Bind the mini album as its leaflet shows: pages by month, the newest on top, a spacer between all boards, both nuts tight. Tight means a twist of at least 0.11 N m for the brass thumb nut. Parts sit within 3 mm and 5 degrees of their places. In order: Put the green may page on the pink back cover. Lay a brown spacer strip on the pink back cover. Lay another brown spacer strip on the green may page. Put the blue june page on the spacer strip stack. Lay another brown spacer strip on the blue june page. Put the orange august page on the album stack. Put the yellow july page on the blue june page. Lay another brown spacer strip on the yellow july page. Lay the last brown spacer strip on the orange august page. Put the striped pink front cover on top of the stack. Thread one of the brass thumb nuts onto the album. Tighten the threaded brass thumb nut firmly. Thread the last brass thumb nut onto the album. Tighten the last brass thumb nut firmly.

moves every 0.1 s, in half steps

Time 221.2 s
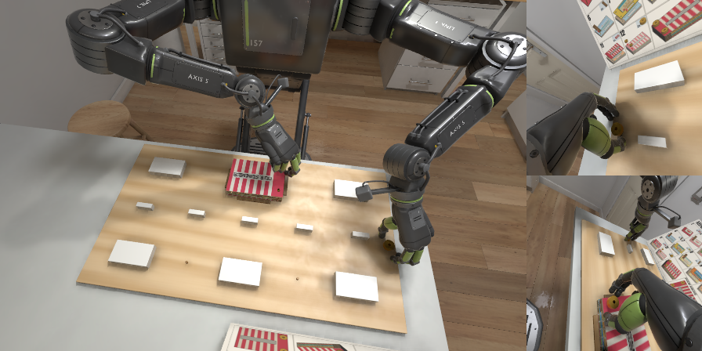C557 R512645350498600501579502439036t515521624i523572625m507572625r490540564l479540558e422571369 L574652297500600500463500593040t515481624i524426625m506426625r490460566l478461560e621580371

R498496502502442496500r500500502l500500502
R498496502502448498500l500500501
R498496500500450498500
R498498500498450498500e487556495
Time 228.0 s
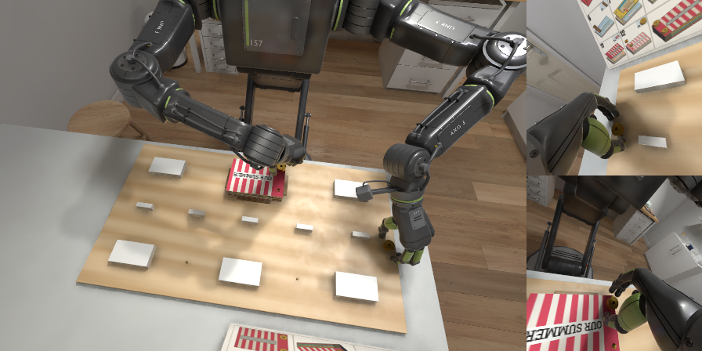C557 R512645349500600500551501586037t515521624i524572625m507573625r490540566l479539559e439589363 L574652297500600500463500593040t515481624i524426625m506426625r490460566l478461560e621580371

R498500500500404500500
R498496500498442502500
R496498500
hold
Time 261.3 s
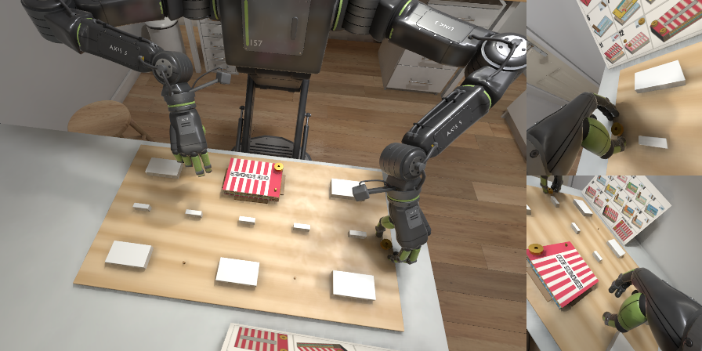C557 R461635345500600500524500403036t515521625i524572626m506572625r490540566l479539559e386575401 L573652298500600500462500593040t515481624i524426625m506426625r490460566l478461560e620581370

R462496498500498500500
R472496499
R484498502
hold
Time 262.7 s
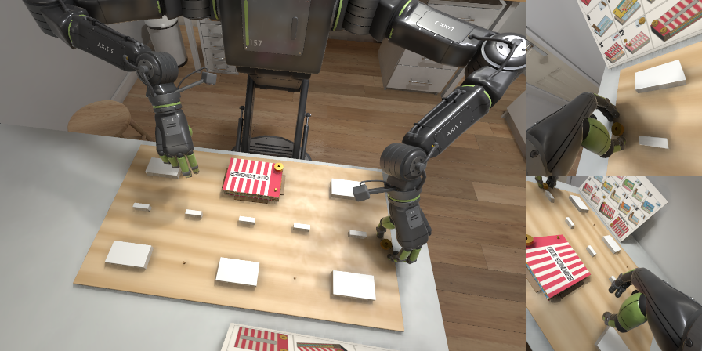C557 R455634344500600500525500403036t515521625i524572626m506572625r490540566l479539559e383576406 L573652298500600500462500593029t515476624i524431626m507431625r490460566l478461560e620581371

Lt500489500i500512500m500512500
Lt500497500m500505500
Lt500501500i500501500m500501500
Lt500496498i499501499m500502498r500500499l501500499
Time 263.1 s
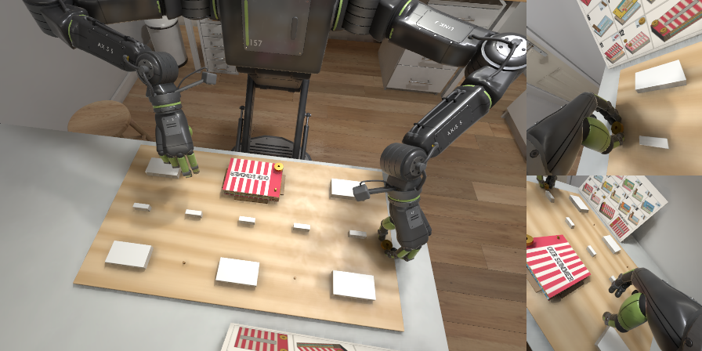C557 R455634344500600500525500403036t515521625i524572626m506572625r490540566l479539559e383576406 L573652298500600500462500593020t515472624i524438626m507437626r490460566l478461560e620581371

Lt500490497i499503498m500503497r500500497l501500497
Lt501489497m499504498
Lt500492498r500500497l501500497
Lt500495499i500503500r500500497l501499497
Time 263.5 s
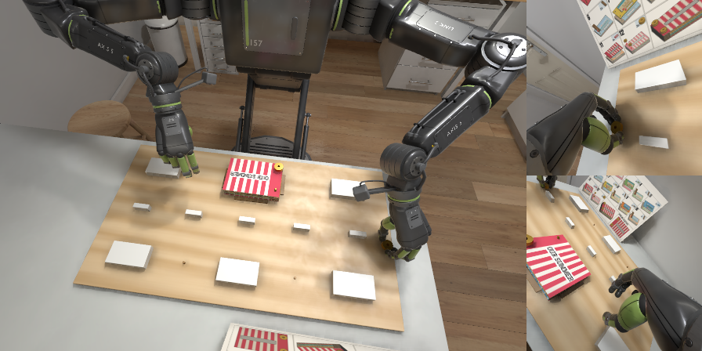C557 R455634344500600500525500403036t515521625i524572626m506572625r490540566l479539559e383576406 L573652298500600500462500593018t516470624i523438625m506437625r490460562l479461556e620581371

Lm500504499
Lr500500497l500500498
Lt500494499r500499497l500500498
L500492502
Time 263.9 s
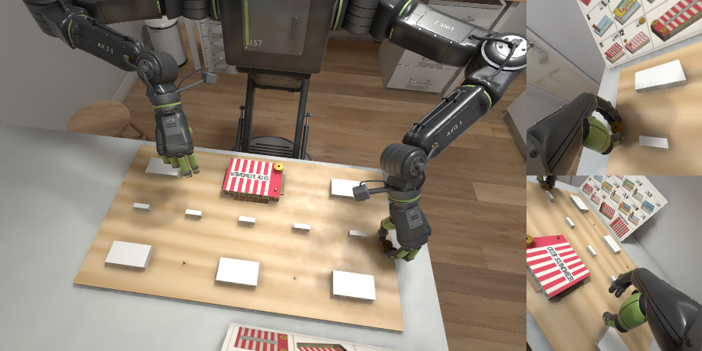C557 R455634344500600500525500403036t515521625i524572626m506572625r490540566l479539559e383576406 L573652298500600500462500593018t515471624i524439625m506437625r490460559l479460553e620581371

L500482502
L500470502t500493498i499503499m500505499r500499499l500499499
L498460502
L490454505
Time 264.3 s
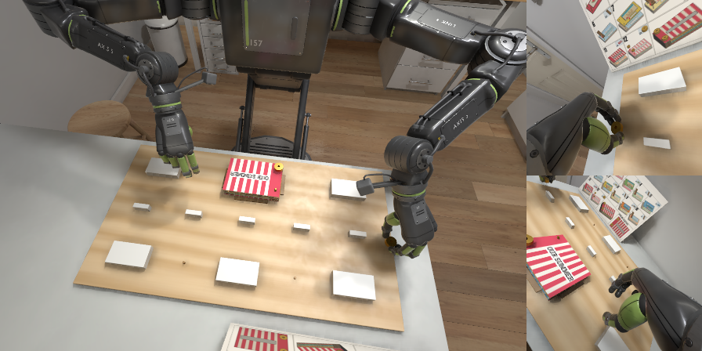C557 R455634344500600500525500403036t515521625i524572626m506572625r490540566l479539559e383576406 L573645298500600500462500592017t515471624i523439625m506437626r490459558l478459552e621579371

L477450512r499499499l500499499
L460456522500502500500
L441470532
L424484538
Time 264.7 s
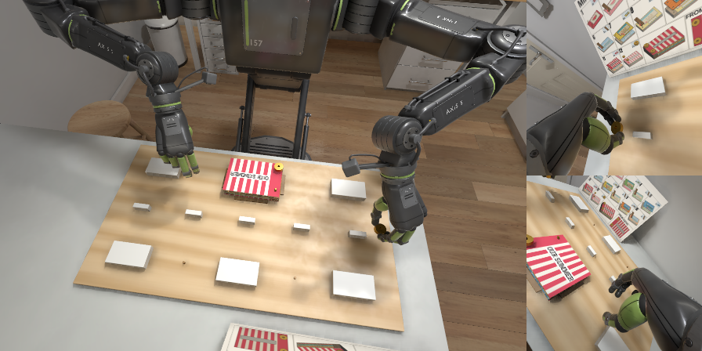C557 R455634344500600500525500403036t515521625i524572626m506572625r490540566l479539559e383576406 L563637304500600499463501593017t515471624i523439625m506437626r490458557l478458551e619576370

L414494543e458490462
L410498548502502500500e449488459
L409498550t500491498i500504499m500505498r500499499
L407498550t500490498m500506498
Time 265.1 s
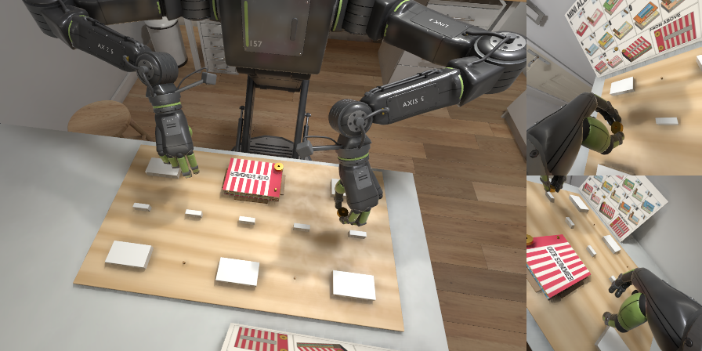C557 R455634344500600500525500403036t515521625i524572626m506572625r490540566l479539559e383576406 L543637314500600500463500593017t515470624i524439625m506437626r490458556l478458551e609575361

L406496548500502500500t500489497m500506497
L410498548i499505498e425496460
L414500547e422494464
L420498543502502500500
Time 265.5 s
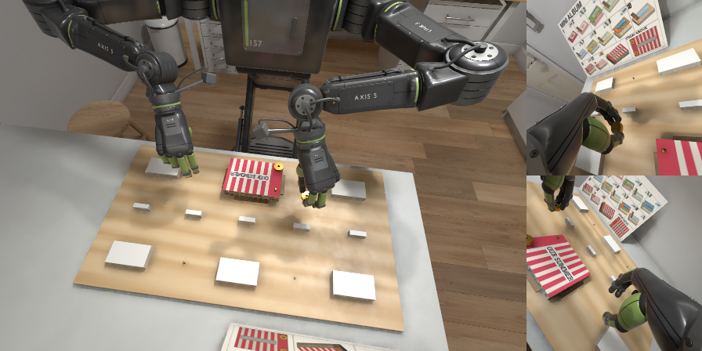C557 R454635344500600500525500403036t515521625i524572626m506572625r490540566l479539559e383576406 L523637324500600499465501594017t515470624i524440625m506437625r490457556l478458551e592574352

L431498537
R502496502 L441498532
L451502527t500491498i499503499m500505498
L462504522t499493499i500502500
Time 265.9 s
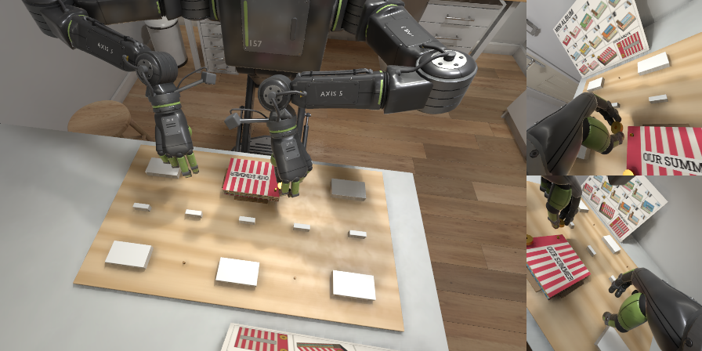C557 R454634344500600500525500403036t515521625i524572626m506572625r490540566l479539559e383576406 L510638331501600500465500594017t515470624i524439625m506437625r490457556l478458551e578576348

L474508517500502502500
L485508510
L494504505t500492498i499503499m500504499
hold
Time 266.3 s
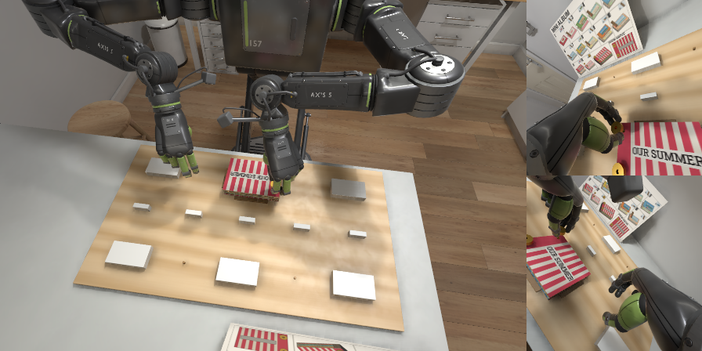C557 R454634344500600500525500403036t515521625i524572626m506572625r490540566l479539559e383576406 L507639333500600500466500594017t515471624i524440625m506437625r490457556l478458551e574577347

hold
hold
hold
L504498502
L506498499
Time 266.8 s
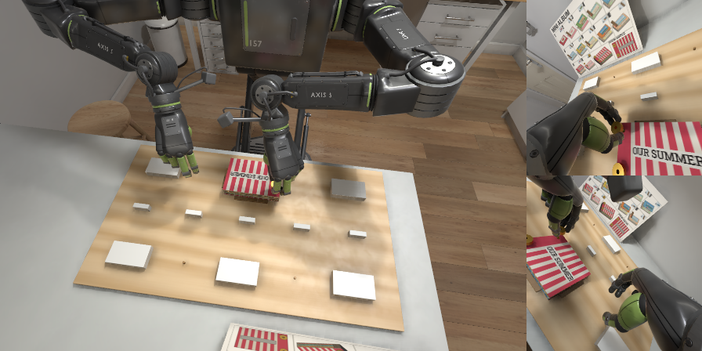C557 R454634344500600500525500403036t515521625i524572626m506572625r490540566l479539559e383576406 L507639333500600500466500594017t515470624i524439625m506437626r490457556l478458551e574577347

hold
hold
hold
L501504506498498498500
L501508510
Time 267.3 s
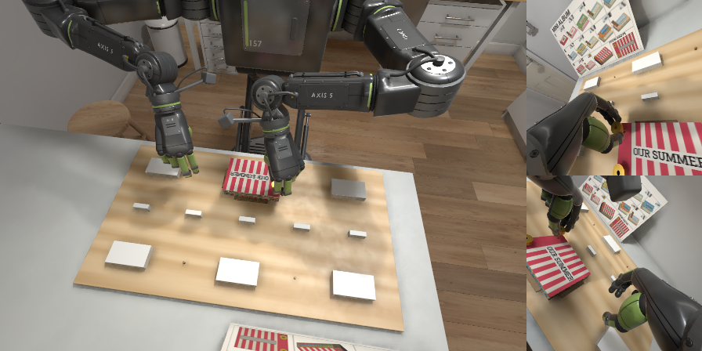C557 R454634344500600500525500403036t515521625i524572626m506572625r490540566l479539559e383576406 L507640333500600500465501594017t515470624i524439625m506437626r490457556l478458551e574577347

L503510508
L502508504e496496500
Re500496500 L502506502e496496498
L502502502
